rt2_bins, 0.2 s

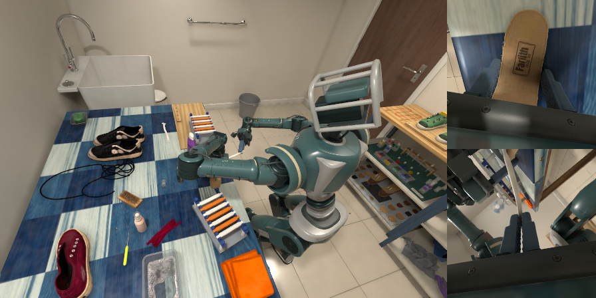R 366 117 816, -68 70 -24, -14 -44 -89, 5. L 330 295 755, -21 15 -97, 55 83 0, 61. Base. Camera -219 695 1594, 57 -45 -69, -54 -84 10

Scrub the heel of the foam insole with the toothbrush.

0 134 148 127 128 128 128 255 128 128 128 128 128 128 127 128 128 128
